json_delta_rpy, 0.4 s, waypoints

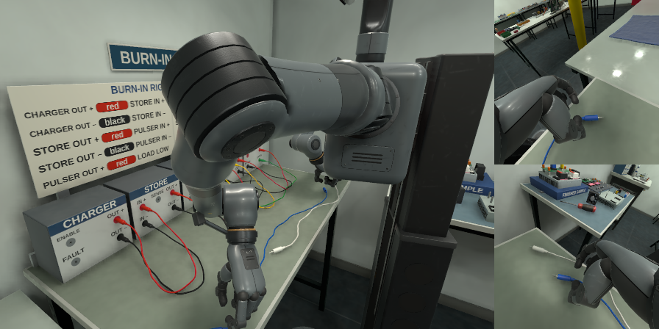R 111 -382 47, 14 -33 -94, -99 -4 -13, 12, tips 17 26 107, 26 67 109, 6 44 74, -13 40 67. L 281 345 49, 32 16 -93, 75 -65 14, 12, tips 17 -26 107, 26 -67 109, 6 -44 75, -13 -40 66. Base. Camera 130 707 495, 27 -90 -33, -96 -29 0

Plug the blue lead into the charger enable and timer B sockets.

{"right": {"position": {"x": -0.3, "y": -2.4, "z": -6.0}, "rotation": {"roll": 0.0, "pitch": 0.1, "yaw": -0.3}, "grip": 0.14, "thumb": {"thumb_x": 0.1, "thumb_y": -0.8, "thumb_z": -0.1}, "index": {"index_x": 0.2, "index_y": 0.2, "index_z": 0.1}, "middle": {"middle_x": 0.0, "middle_y": 0.4, "middle_z": -0.6}, "ring": {"ring_x": 0.0, "ring_y": 0.0, "ring_z": 0.1}}, "left": {"position": {"x": 3.1, "y": 0.6, "z": -5.4}, "rotation": {"roll": 0.0, "pitch": 0.0, "yaw": -1.3}, "thumb": {"thumb_x": 0.1, "thumb_y": -0.1, "thumb_z": 0.0}, "index": {"index_x": 0.1, "index_y": 0.1, "index_z": 0.0}, "middle": {"middle_x": 0.0, "middle_y": 0.0, "middle_z": 0.1}, "ring": {"ring_x": -0.2, "ring_y": -0.2, "ring_z": -0.3}}, "base": {"forward": -0.1, "left": 0.0, "turn_left": 0.0}}
